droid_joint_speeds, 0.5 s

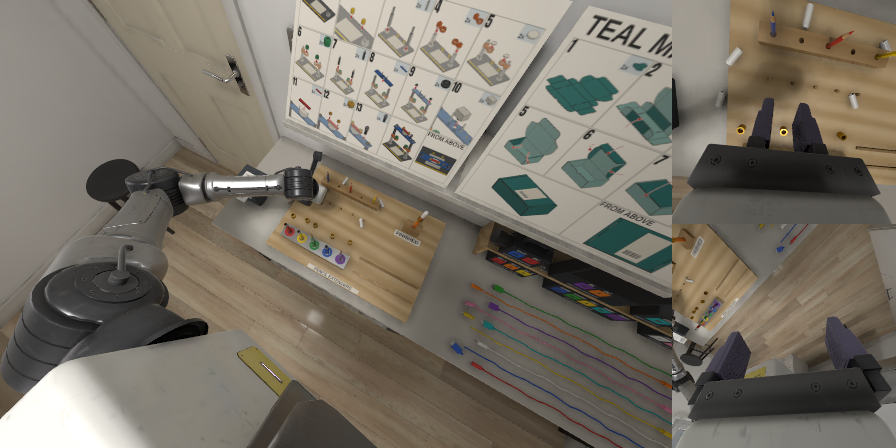R joints 115 73 -72 130 -55 115 -90, 300 -330 596, 0 0 -100, -39 -92 0, 94. L joints 26 54 -52 115 31 -73 61, 464 305 147, 42 6 -91, 14 -99 0, 26. Torso joints 549. Base. Head 37 69. Camera 205 34 813, 29 22 -93, 60 -80 0

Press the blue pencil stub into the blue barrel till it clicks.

[0.00, 0.00, 0.00, 0.00, 0.00, 0.00, 0.00, 0.00, 0.24, -0.25, 0.02, -0.78, 0.19, 0.29, -0.48, 0.72, 0.000, 0.000, 0.000, 0.000, 0.00, 0.00]
